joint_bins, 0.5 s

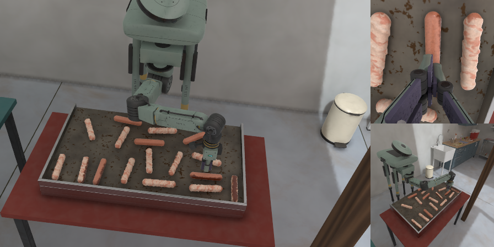R joints 14 105 -78 80 104 -104 -23, 722 265 68, 0 0 -100, 100 4 0, 0. Torso joints 569. Base. Camera 1789 153 1284, -74 0 -68, -8 99 9

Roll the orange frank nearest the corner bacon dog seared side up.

133 128 125 145 112 141 136 0 128 128 128 128
